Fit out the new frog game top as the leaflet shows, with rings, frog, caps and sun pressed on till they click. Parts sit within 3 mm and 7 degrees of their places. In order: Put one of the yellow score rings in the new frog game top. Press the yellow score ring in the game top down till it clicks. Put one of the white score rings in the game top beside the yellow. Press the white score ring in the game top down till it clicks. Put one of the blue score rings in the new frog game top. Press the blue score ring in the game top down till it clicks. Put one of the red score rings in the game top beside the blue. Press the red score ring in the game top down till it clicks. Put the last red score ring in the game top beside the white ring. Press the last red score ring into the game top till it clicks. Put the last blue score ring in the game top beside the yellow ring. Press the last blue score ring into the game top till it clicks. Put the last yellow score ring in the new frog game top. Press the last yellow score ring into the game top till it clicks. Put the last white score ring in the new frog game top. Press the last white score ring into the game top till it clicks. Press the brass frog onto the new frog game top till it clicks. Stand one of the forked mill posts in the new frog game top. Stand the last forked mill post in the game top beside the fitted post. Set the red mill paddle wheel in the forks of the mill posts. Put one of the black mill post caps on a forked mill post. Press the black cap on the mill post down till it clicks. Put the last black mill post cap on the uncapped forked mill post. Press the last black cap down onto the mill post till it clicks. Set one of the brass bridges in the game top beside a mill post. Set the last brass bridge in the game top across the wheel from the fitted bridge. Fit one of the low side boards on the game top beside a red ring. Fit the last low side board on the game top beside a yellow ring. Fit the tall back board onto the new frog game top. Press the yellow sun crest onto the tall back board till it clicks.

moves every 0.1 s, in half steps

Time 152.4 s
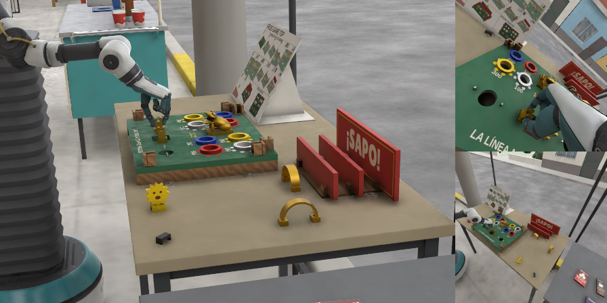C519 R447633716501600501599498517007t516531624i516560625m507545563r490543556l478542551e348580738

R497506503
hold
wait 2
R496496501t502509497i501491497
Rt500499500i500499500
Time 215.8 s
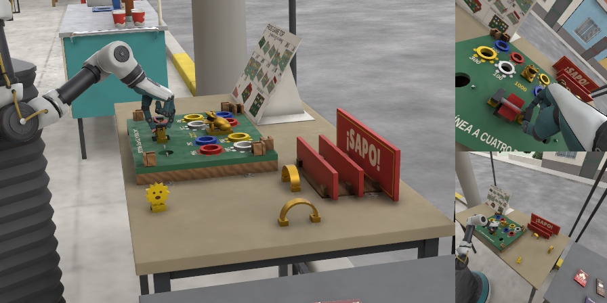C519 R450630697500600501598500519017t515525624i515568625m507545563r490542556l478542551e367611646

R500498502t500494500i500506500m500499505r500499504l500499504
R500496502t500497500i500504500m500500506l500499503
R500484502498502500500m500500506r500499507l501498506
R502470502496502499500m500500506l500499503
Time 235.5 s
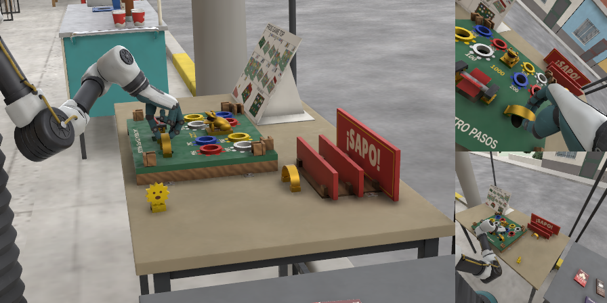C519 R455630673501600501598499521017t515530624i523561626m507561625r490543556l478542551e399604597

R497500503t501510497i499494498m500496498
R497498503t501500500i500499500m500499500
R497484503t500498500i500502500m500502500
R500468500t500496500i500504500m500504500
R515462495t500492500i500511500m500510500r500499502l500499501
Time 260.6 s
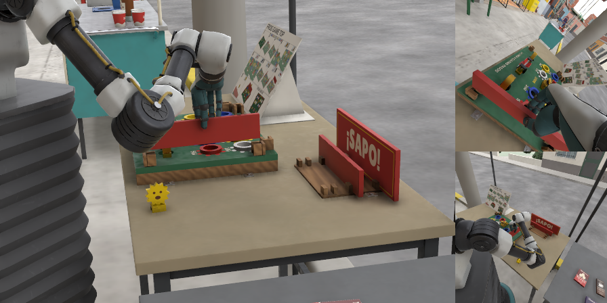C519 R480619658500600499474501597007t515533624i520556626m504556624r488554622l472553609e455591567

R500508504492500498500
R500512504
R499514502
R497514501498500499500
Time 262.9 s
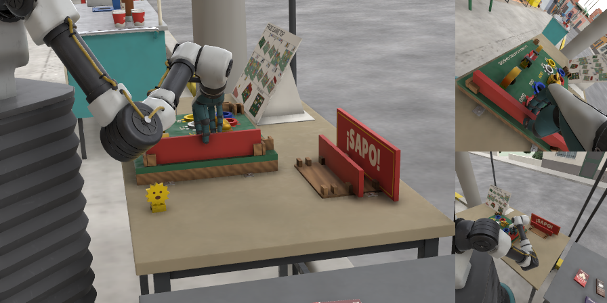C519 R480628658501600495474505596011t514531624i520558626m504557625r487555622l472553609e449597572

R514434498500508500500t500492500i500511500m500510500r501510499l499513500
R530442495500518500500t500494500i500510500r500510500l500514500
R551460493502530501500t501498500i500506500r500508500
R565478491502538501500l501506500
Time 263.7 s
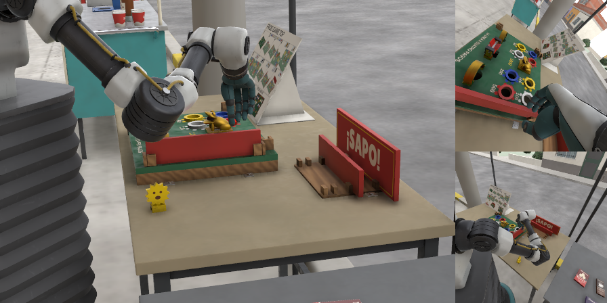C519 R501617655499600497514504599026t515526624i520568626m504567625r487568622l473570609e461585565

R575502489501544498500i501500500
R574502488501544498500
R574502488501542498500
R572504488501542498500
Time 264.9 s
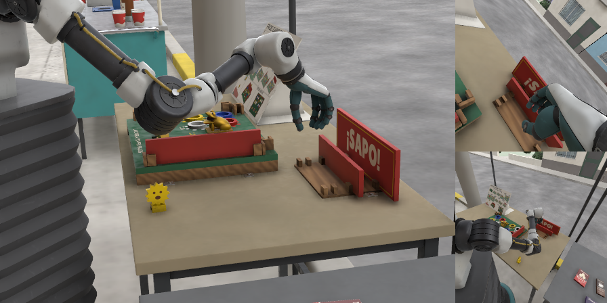C519 R546620647498600500586502551026t515526624i521567626m504567625r487568622l473570609e464588585

R574502488499544497500
R570502487499542497500
R557504489499534497500
R545506492499526497500
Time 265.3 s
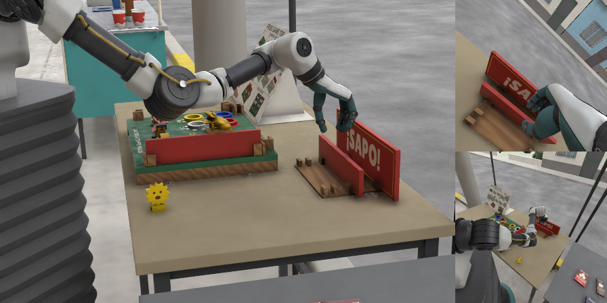C519 R560621645499600500597501526026t515526624i521567626m504567625r487568622l473570609e467584598

R524512497499516497500
R508514497
R498512499
R496506498
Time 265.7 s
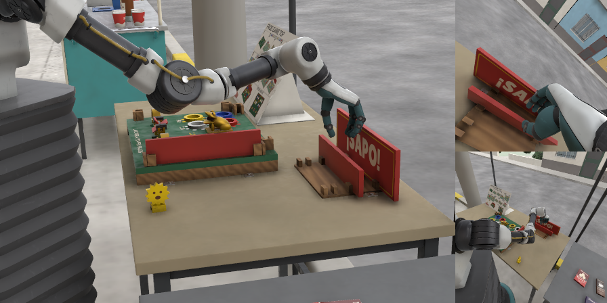C519 R563625644500600500598500519026t515526624i521567626m504567625r487568622l473570609e468583603

hold
hold
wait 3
R496494498
R495494497
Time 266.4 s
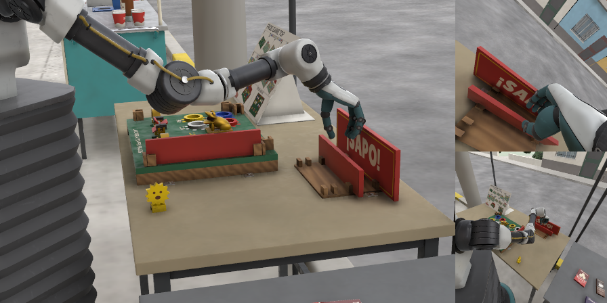C519 R563625644500600500598500519026t515526624i521567626m504567625r487568622l473570609e468583603

hold
hold
hold
R496514498
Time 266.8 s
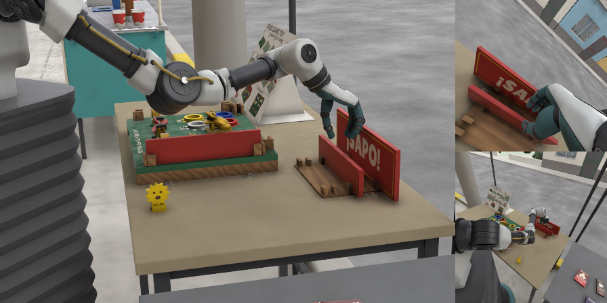C519 R563625644500600500598500519026t515526624i521567626m504567625r487568622l473570609e467583602

R496534500500502500500
R494550499
R496546500t500501500i500499500r500499500l500498500
R496540498501500498500t500505499i499497499m500499500
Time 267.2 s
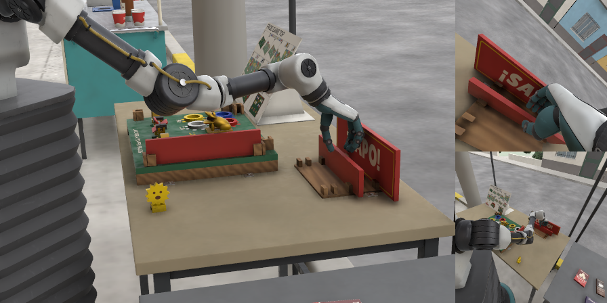C519 R563635644500600500598500518025t515527624i521567626m504567625r487567622l473569609e466585604

R496532500t500505500i500495500m500496500r500494500l500496500
R496518498i500495500m500495500l500495500
R498506499t500503500i500496500m500495500r500494500l500495500
R498498499t500503500i500495500m500495500r500494500l500495500
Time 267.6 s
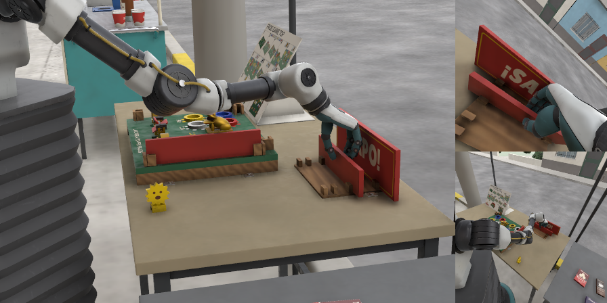C519 R563639644500600500598500518015t515532624i521561625m504562625r487561622l473563609e465585605

Rt500504500i500495500m500495500r500494500l500495500
R496496500i500495500m500495500r500494499l500495500
Rt500499500i500494500m500495500r500499499l500495500
Rt500502500i500499500m501500500r500498499l500494500
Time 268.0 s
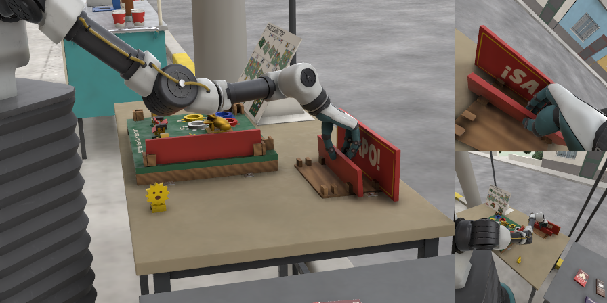C519 R563639644500600500598500518010t515531625i521556626m504556626r487556622l472557609e465585605

Rt501508498i500498499m501500500l500496500
Rt501515496i499496498m500499499
Rt501517494i499493497m500496498
Rt501515495r501498499l500498499
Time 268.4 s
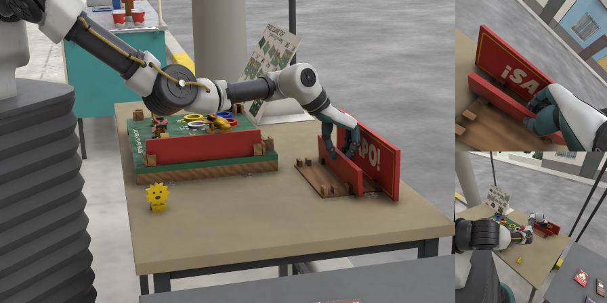C519 R563639644500600500598500518008t515534624i521556625m504557625r487557622l472555610e465585605

R496482498t501516495i500492497m500495498r501497499
R496458498
R498426499r500498499l501499500
R498402499
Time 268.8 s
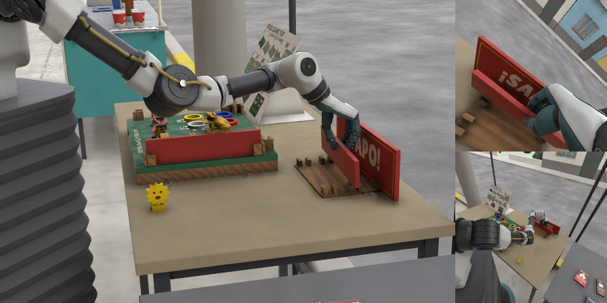C519 R563630644500600500598500518007t516534624i521557626m504556625r487555621l473554609e466585603

R496402500
R496420498
R496450500
R498472499
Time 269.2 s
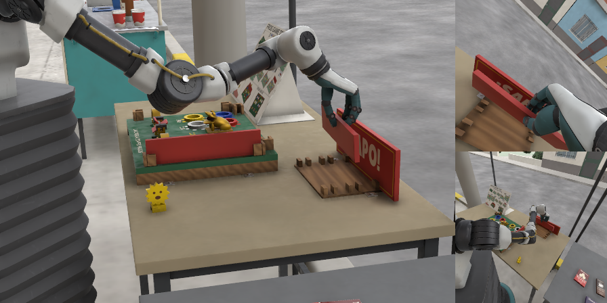C519 R563617644500600500598500518007t516534624i521557626m504556625r487555621l473554609e468583601

R497486501
hold
hold
hold
B501501505
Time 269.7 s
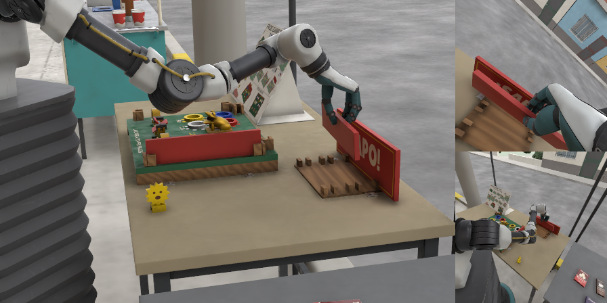C519 R563617644500600500598500518007t516534624i521557626m504556625r487555621l473554609e469582601

B504503518
R497494501 B508507536
B512510552
B514512561
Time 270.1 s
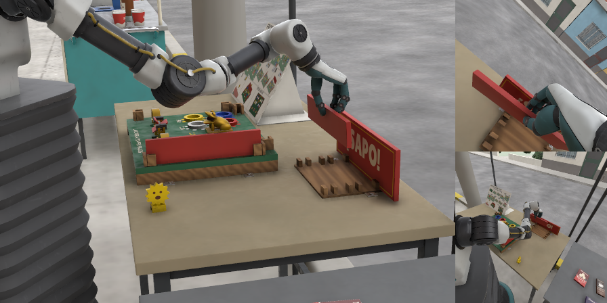C519 R558616671500600500596500529007t516534624i521557626m504556625r487555621l473554609e469582614

B514512562
B512510554
B509507540
B505504521
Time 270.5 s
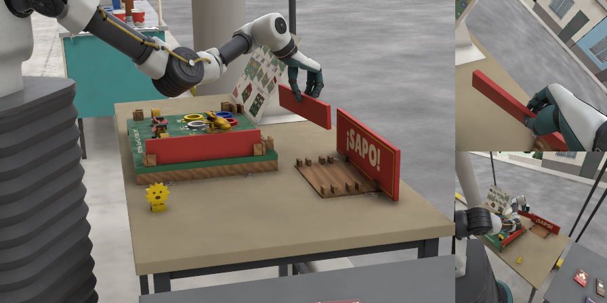C519 R547616705500600500590500543007t516534624i521557626m504556625r487555621l473554609e467582637

hold
hold
hold
hold
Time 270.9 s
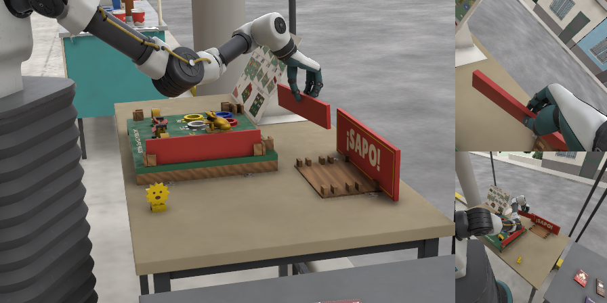C519 R547616704500600500590500543007t516534624i521557626m504556625r487555621l473554609e467582638

Rt499515495i499491497
hold
hold
hold
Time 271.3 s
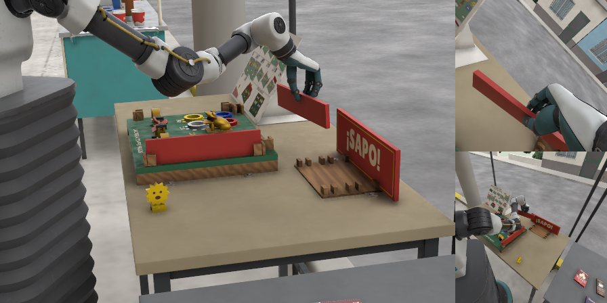C519 R547616705500600500590500543007t515534624i521557626m504556625r487555621l473554609e467582639

hold
hold
R477494514500490500500
R452492529500480500500
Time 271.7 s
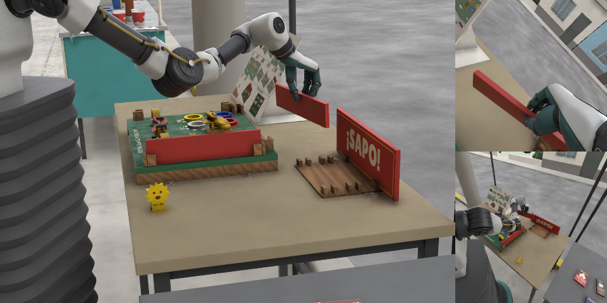C519 R545616706500600500589500546007t515534624i521557626m504556625r487555621l473554609e467582639

R426492546500468500500
R412490555500462500500
R404490561500458500500
R404488564500456500500
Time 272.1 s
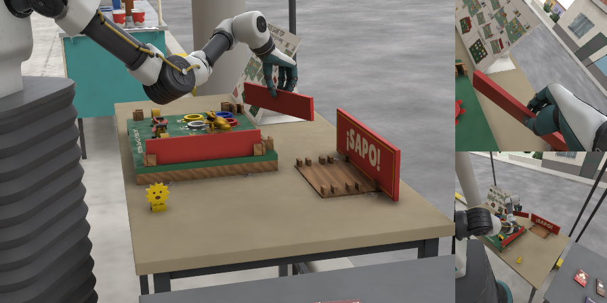C519 R528615717500600500574500567007t515534624i521557626m504556625r487555621l473554609e462587640

R401490564500456500500
R404490564500456500500
R403490563501456501500
R404488564501456501500
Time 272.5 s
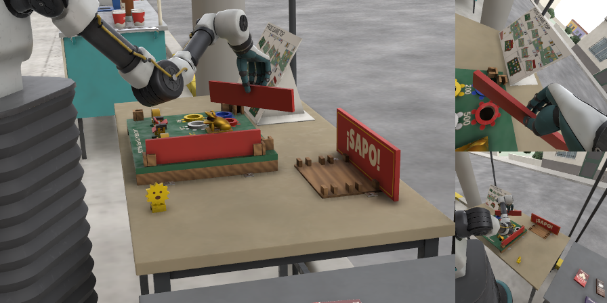C519 R510614730500600500551500586007t515534624i521557626m504556625r487555621l473554609e455590646

R401490564500456500500t499515495r500500501
R401490564500456500500
R401490564500456500500
R405490563500458500500m501496498r500497499
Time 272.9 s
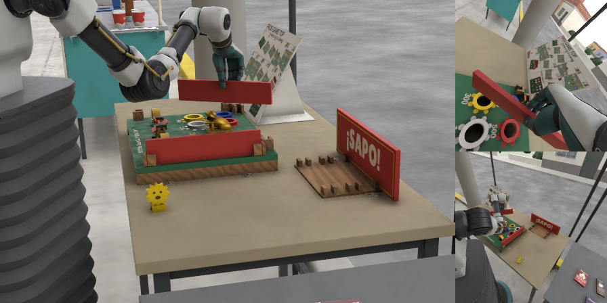C519 R491613743501600500523500597007t515534624i521557626m504556625r487556622l473554609e446591656

R404488564501456501500
R404490561501456501500
R404492561500456500500
R405496563500458500500
